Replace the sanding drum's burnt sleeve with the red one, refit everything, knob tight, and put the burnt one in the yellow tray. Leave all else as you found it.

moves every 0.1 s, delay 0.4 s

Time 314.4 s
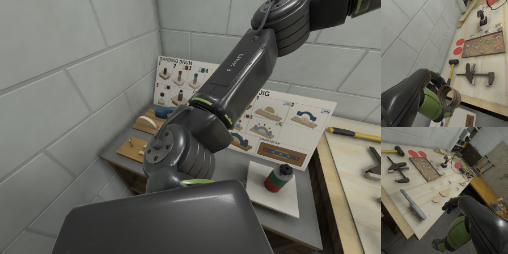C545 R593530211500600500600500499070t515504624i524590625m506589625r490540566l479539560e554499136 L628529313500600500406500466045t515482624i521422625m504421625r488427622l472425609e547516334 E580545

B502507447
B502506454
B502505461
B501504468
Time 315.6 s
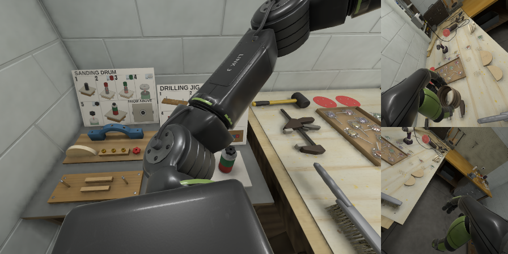C545 R593530211500600500600500499070t515504625i524590625m506589625r490540566l479539560e556499137 L628529313500600500406500466045t515482624i521422625m504421625r488427622l472425609e544516335 E580545

hold
hold
L493501510500498500500
L488503523499495500500
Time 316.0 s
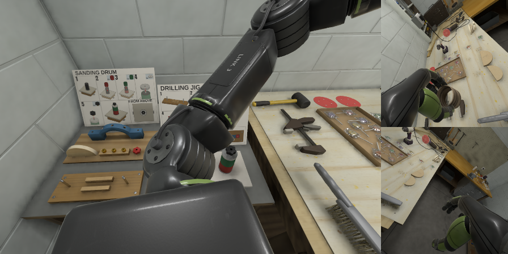C545 R593530211500600500600500499070t515504625i524590625m506589625r490540566l479539560e556499137 L628529313500600500406500466045t515482624i521422625m504421625r488427622l472425609e544516335 E580545

L484505534499493500500
L481507539499491501500
L480508542499491501500
L480507541499491501500e479509518
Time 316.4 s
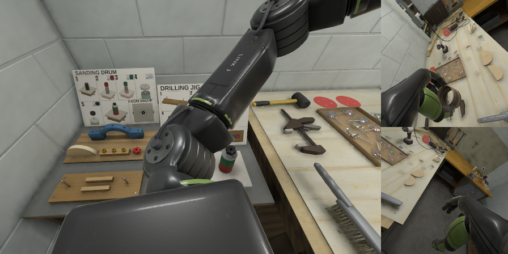C545 R593530211500600500600500499070t515504624i524590625m506589625r490540566l479539560e556499137 L626529316500600500407500464045t516482624i521422625m504421625r488427622l472425609e541517338 E580545

L480507540499491501500e480507516
L479506540499491501500e480509515
L478507540499491501500e481509514
L477507539500491501500
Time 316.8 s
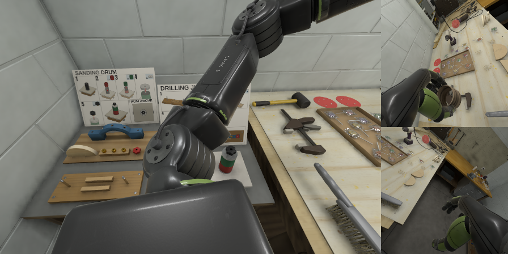C545 R593530211500600500600500499070t515504624i524590625m506589625r490540566l479539560e556499137 L619533333499600498412498452045t516482624i521422625m504421625r488427622l472425609e533521346 E580545

L476507538500491501500
L475507537499490501500
L473507536499490501500
L471507535499491501500
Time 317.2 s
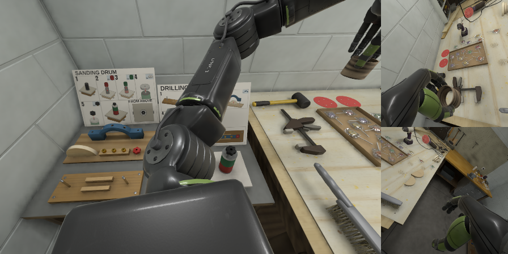C545 R593530211500600500600500499070t515504624i524590625m506589625r490540566l479539560e556499137 L610537350498600496419496441045t516482624i521422625m504421625r488427622l472425609e525525352 E580545

L470507534499491500500
L469506533500491500500
L467506531500491501500
L466507530499491501500e478509506
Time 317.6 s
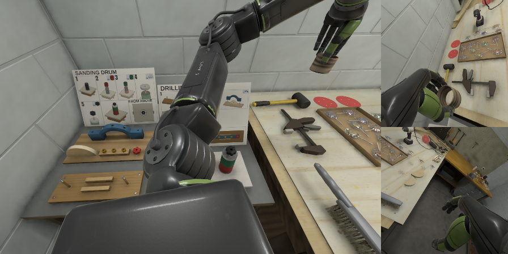C545 R593530211500600500600500499070t515504624i524590625m506589625r490540566l479539560e557499137 L599541367498600494429494430045t516482624i521422625m504421625r488427622l472425609e516530357 E580545

L465507528499491501500
L464506527499491501500
L463506526499491501500t500487498m500503500
L462506526499490501500
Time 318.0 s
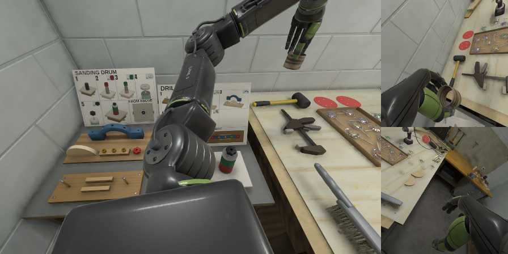C545 R593530211500600500600500499070t515504624i524590625m506589625r490540566l479539560e557499137 L586544381498600493439493421045t516482624i521422625m504421625r488427622l472425609e507536360 E580545

L461506525500490501500
L461505524500491501500
L460504522499491501500
L459504521499491501500
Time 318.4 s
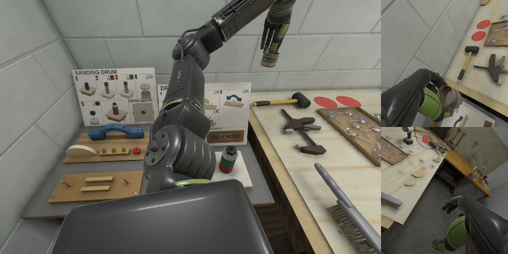C545 R593530211500600500600500499070t515504625i524590625m506589625r490540566l479539560e557499137 L571548394498599490450490414045t516482624i521422625m504421626r488427622l472425609e498541362 E580545

L459504520499491501500
L458503520499491501500
L457503519499491501500
L457502517499491501500
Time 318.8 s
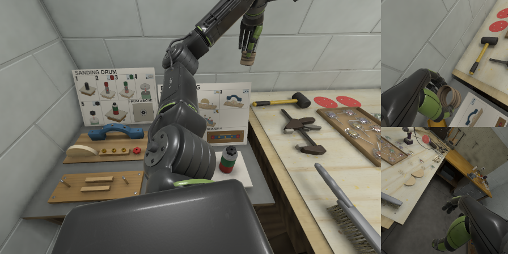C545 R593530211500600500600500499070t515504624i524590625m506589625r490540566l479539560e557499136 L554550404499599488463489408045t515482624i521421625m504421626r488427622l472425609e490547363 E580545

L457501516499490501500
L456501515500490501500
L456501515500491501500
L455501514499491502500
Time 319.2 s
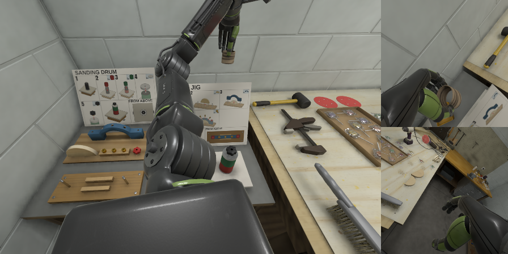C545 R593530211500600500600500499070t515504625i524590625m506589625r490540566l479539560e557499136 L536553413499599486476486404045t515482624i521421625m504421626r488427622l472425609e484552362 E580545

L456501514499491502500
L456501514499491501500
Re500499501 L456500513499491501500e500503500
L458500513500492501500
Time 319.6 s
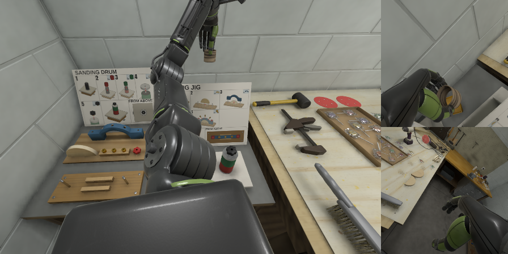C545 R593530211500600500600500499070t515504624i524590625m506589625r490540566l479539560e557499136 L518554420501599485490485402045t515482624i521421625m504421626r488427622l472425609e481555362 E580545

L467500510500493501500
L476500507500495502500
L488498503
L497498500
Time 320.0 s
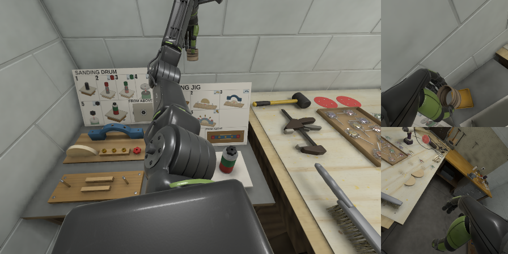C545 R593530211500600500600500499070t515504625i524590625m506589625r490540566l479539560e557499136 L499555427502598483503483402045t515482624i521421625m504421626r488427622l472425609e480556361 E580545

hold
hold
hold
hold
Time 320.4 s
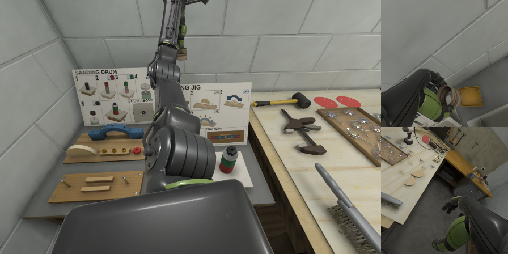C545 R593530211500600500600500499070t515504624i524590625m506589625r490540566l479539560e557499136 L490556430502598483509482402045t515482624i521421625m504421626r488427622l472425609e480555361 E580545

hold
hold
L501498498
hold
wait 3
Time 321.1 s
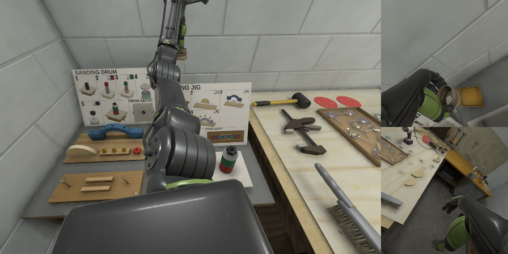C545 R593530211500600500600500499070t515504624i524590625m506589625r490540566l479539560e557499136 L490556430501599483509483402045t515482624i521421625m504421626r488427622l472425609e480556361 E580545

hold
Re500499501 Le496498499
L500499499
Re500499501 Le494497499
hold
Re500499502 Le493496498
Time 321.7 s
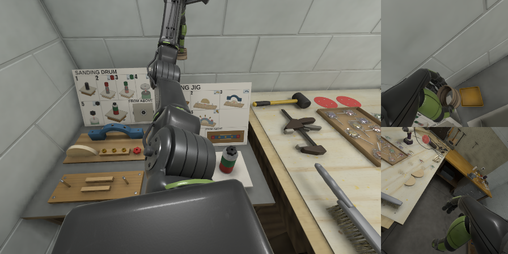C545 R593530211500600500600500499070t515504625i524590625m506589625r490540566l479539560e557499136 L491555430501599483509483402045t515482624i521421625m504421626r488427622l472425609e479555361 E580545

L500499499500500499500t502487498m501504499
Re500499501 Le491495498
Le491494496
Le490493496
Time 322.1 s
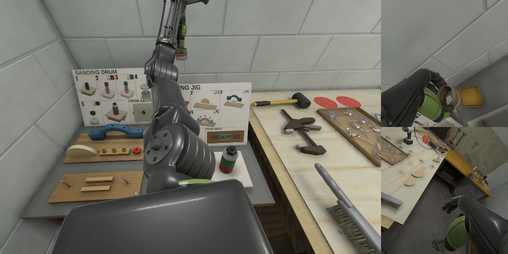C545 R593530211500600500600500499070t515504624i524590625m506589625r490540566l479539560e557499136 L491556430501599483509483402045t515482624i521421625m504421626r488427622l472425609e477554361 E580545

L499499498e490492496
Le488492495
Le488490495
L500499499e488487495
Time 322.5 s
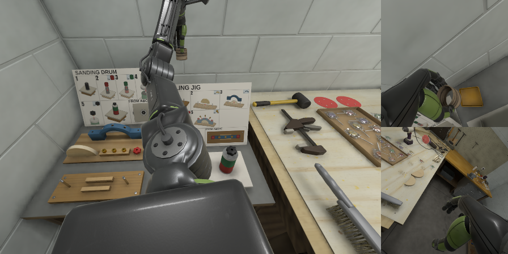C545 R593530211500600500600500499070t515504625i524590625m506589625r490540566l479539560e557499136 L491556430502598483509483402045t516482624i521422625m504421626r488427622l472425609e473552360 E580545

Le487484494
Le488485493
Le489483493
Le490481492
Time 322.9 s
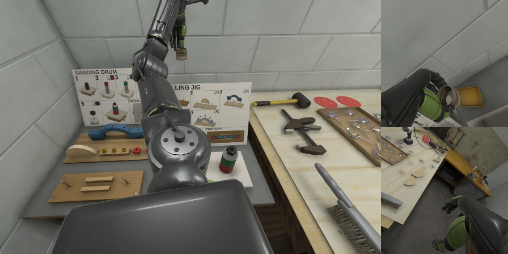C545 R593530211500600500600500499070t515504624i524590625m506589625r490540566l479539560e557499136 L491555430502598483509483402045t516482624i521422625m504421626r488427622l472425609e468547357 E580545

Le490479490
Le493479491
L499499499e495479492
Le497478492
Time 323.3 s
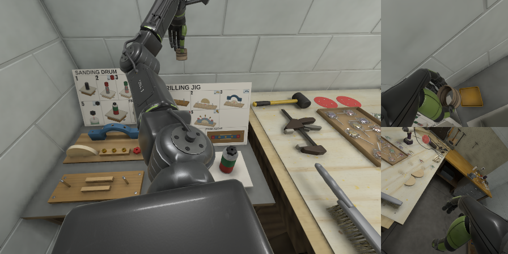C545 R593530211500600500600500499070t515504625i524590625m506589625r490540566l479539560e557499136 L491556430502598483509483402045t516482624i521422625m504421626r488427622l472425609e463540354 E580545

Le499477491
L500499498e501477492
L500499498500500500500e503477491
Le505477492
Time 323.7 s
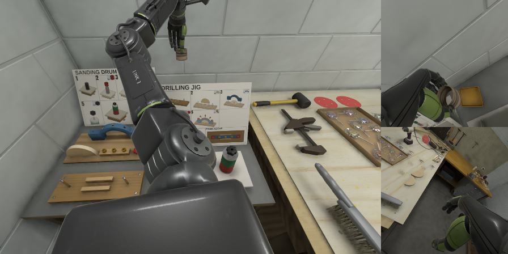C545 R593530211500600500600500499070t515504624i524590625m506589625r490540566l479539560e557499136 L491556430502598483510483402045t516482624i521422625m504421626r488427622l472425609e460530350 E580545

Le507479492
L499498499
hold
hold
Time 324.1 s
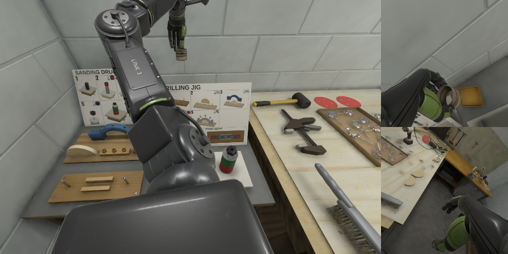C545 R593530211500600500600500499070t515504624i524590625m506589625r490540566l479539560e557499136 L491556430502598483510483402045t516482624i521422625m504421626r488427622l472425609e461520346 E580545

hold
L500510501498497499500
L499522503497493499500e505506507
L497533506496490499500e507510510
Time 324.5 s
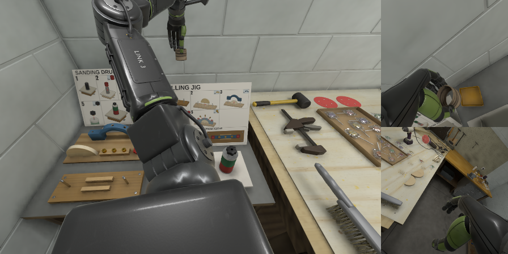C545 R593530211500600500600500499070t515504624i524590625m506589625r490540566l479539560e557499137 L490555430502599483510483402045t516482624i521422625m504421626r488427622l472425609e462517345 E580545

L496538507495488499500e509515512
L497542507494487499500e511519514
L497542506494488499500
L498542504496490499500
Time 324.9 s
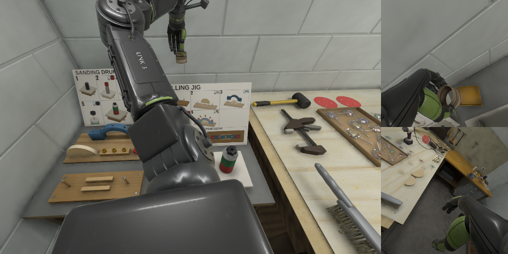C545 R593530211500600500600500499070t515504624i524590625m506589625r490540566l479539560e557499137 L490562431504598480516479403045t516482624i521422625m504421626r488427622l472425609e464520347 E580545

L498542503498494499500
L498542501499497500500
L499542500
L500542499
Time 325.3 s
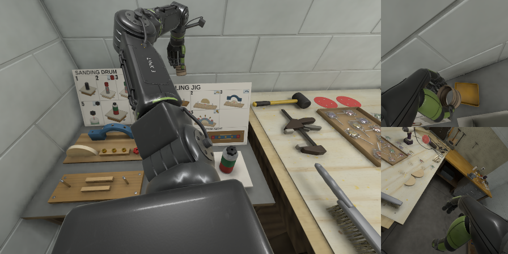C545 R593530211500600500600500499070t515504624i524590625m506589625r490540566l479539560e557499136 L489581434510595472532470410045t516482624i521422625m504421626r488427622l472425609e467528353 E580545

L500542499
L500542499
L500539498
L500531498
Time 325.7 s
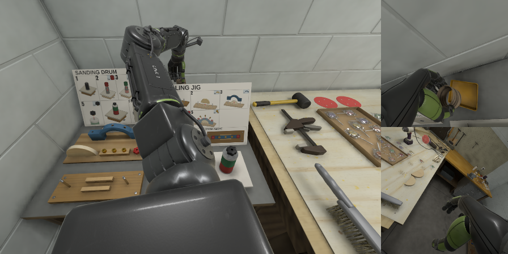C545 R593530211500600500600500499070t515504625i524590625m506589625r490540566l479539560e557499136 L489600435512595471536468412045t516482624i521422625m504421626r488427622l472425609e468535355 E580545

L500522499
L500510499
hold
hold
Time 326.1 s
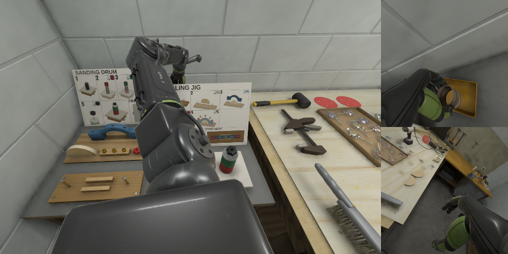C545 R593530211500600500600500499070t515504625i524590625m506589625r490540566l479539560e557499136 L489618435512595471537468412045t516482624i521422625m504421626r488427622l472425609e470541357 E580545

hold
hold
L499510500
L498521500t500487498m500504499
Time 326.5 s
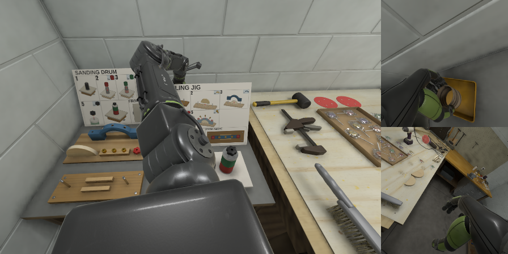C545 R593530211500600500600500499070t515504625i524590625m506589625r490540566l479539560e557499136 L489622435512595471537469412045t516482624i521422625m504421626r488427622l472425609e471542358 E580545

L499523499
L500518499
L500513499
L500510498
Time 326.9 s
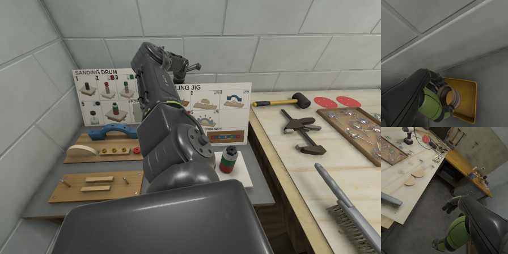C545 R593530211500600500600500499070t515504625i524590625m506589625r490540566l479539560e557499136 L488627436512595471537469412045t516482624i521422625m504421626r488427622l472425609e473545359 E580545

hold
hold
L500502499500501500500
hold
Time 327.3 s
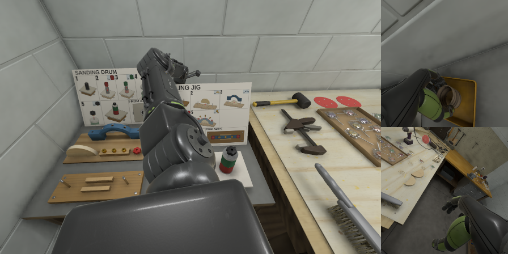C545 R593530211500600500600500499070t515504624i524590625m506589625r490540566l479539560e557499136 L488634436512595471537469412045t515482624i521422625m504422625r488427622l472425609e475548360 E580545

hold
L501501498t501489498i500505499m500501500
L501500498t500496500i500502500
L501499499t500501500i500499500m500499500r500499500l500499500
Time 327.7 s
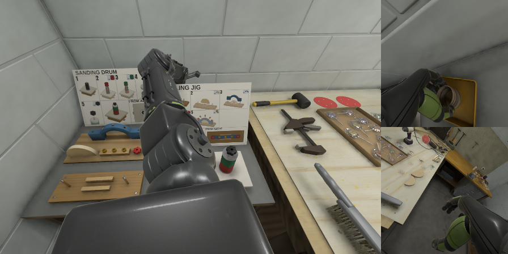C545 R593530211500600500600500499070t515504624i524590625m506589625r490540566l479539560e557499137 L488634436512595472536469412045t515483624i521423625m504422625r488427622l472425609e475548360 E580545

L501496499t500503500i500497500m500497500r500496500l500496500
L501485498t500504500i500495500m500495500r500494500l500494500
L500473496t500512500i500487500m500489500r500485500l501488500
L499462495t500510500i500491500m500492500
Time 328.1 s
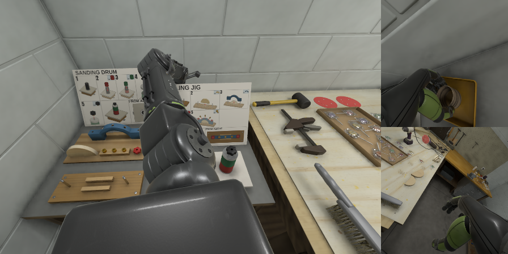C545 R593530211500600500600500499070t515504624i524590625m506589625r490540566l479539560e557499137 L488634436512595472536469412048t515484624i521422625m504422625r488427622l472425609e475548360 E580545

L500456495
L500453496l500497499
L500453496
L500454496
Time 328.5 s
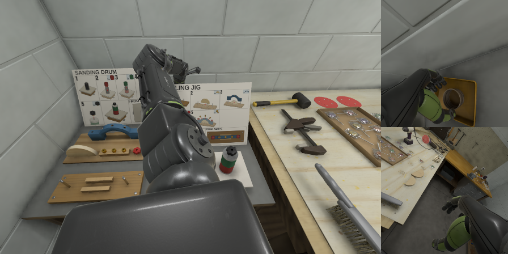C545 R593530211500600500600500499070t515504625i524590625m506589625r490540566l479539560e557499136 L488624435512595472536469412068t515494625i521411625m504412625r487413622l472412610e471542358 E580545

L501454496
L501453496t500499500e499483494
L501453494500499500500
L501454492
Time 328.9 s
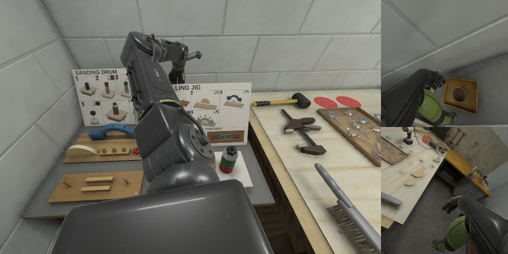C545 R593530211500600500600500499070t515504624i524590625m506589625r490540566l479539560e557499136 L488604434512595472536469412071t515496624i521410625m504411625r487410622l473410609e466534354 E580545

L501454490500501500500
L501454487503503501500
L501455484507504502500
L501457481508505503500
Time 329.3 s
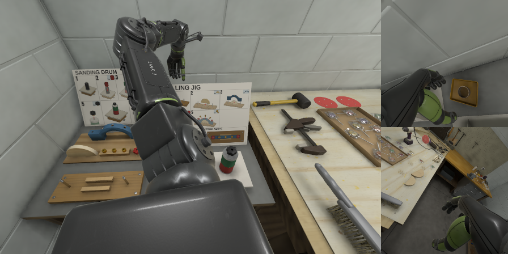C545 R593530211500600500600500499070t515504624i524590625m506589625r490540566l479539560e557499136 L489585432512595472537470412070t515496624i521410625m504411625r487410622l473410609e465526351 E580545

L501459480508506503500e488475476
L502467483506505502500
L502476487505503501500
L501488493
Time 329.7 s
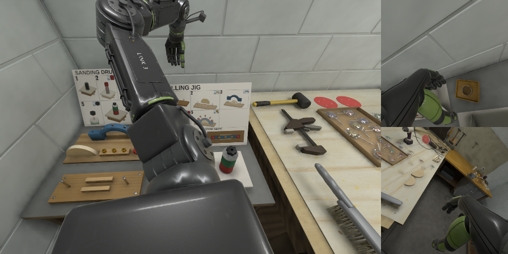C545 R593530211500600500600500499070t515504624i524590625m506589625r490540566l479539560e557499136 L489566426507598479532478408070t515496624i521410625m504411625r487410622l473410609e460516343 E580545

hold
hold
hold
hold
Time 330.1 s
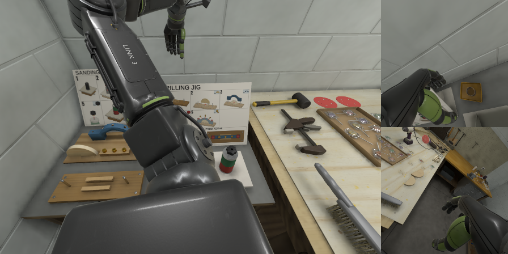C545 R593530211500600500600500499070t515504624i524590625m506589625r490540566l479539560e557499137 L489555421504599487528487405070t515496624i521410625m504411625r487410622l473410609e457510337 E580545

hold
hold
hold
hold
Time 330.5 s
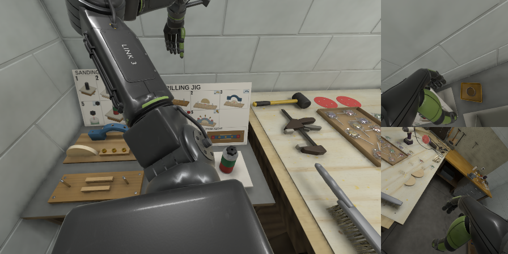C545 R593530211500600500600500499070t515504625i524590625m506589625r490540566l479539560e557499136 L489556421504599486528486405070t515496624i521410625m504411625r487410622l473410609e457510336 E580545

hold
hold
hold
hold
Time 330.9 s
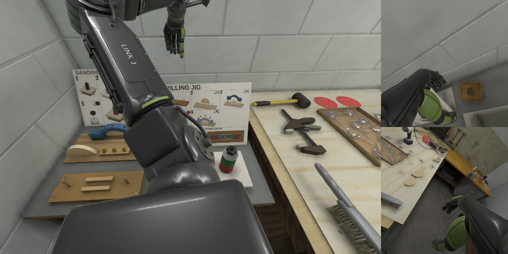C545 R593530211500600500600500499070t515504624i524590625m506589625r490540566l479539560e557499137 L489556421504599487528486405070t515496624i521410625m504411625r487410622l473410609e457510337 E580545

hold
hold
hold
hold
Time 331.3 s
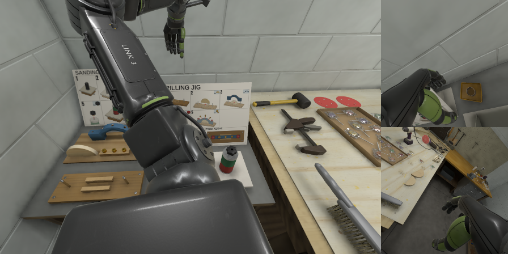C545 R593530211500600500600500499070t515504625i524590625m506589625r490540566l479539560e557499137 L489556421504599486528486405070t515496624i521410625m504411625r487410622l473410609e457510337 E580545

hold
hold
hold
hold
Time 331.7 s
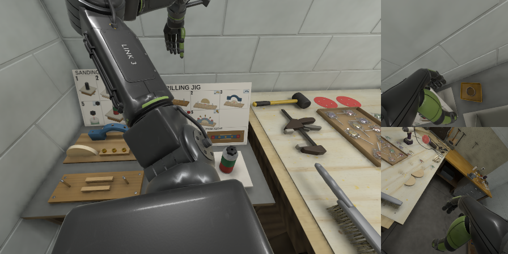C545 R593530211500600500600500499070t515504624i524590625m506589625r490540566l479539560e557499137 L489556421504599487528486405070t515496624i521410625m504411625r487410622l473410609e457510337 E580545

done
